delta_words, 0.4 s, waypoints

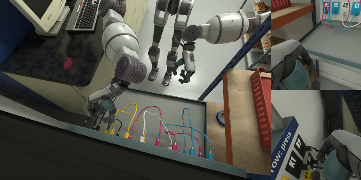R -182 534 143, -12 71 -70, -92 20 35, 17, tips 24 32 133, 26 84 135, 9 55 92. L 201 695 437, -41 89 -21, -45 0 89, 17, tips 24 -32 133, 26 -84 135, 9 -55 93. Base. Camera 1539, -7 88 46, 100 7 0

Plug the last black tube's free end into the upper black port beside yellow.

R right 19 up 27 away 40 ccw 3 open 1t500500500i500499500m500500500 L right 0 tipaway 0 open 1t500500500i500500500m500500500 B500500500
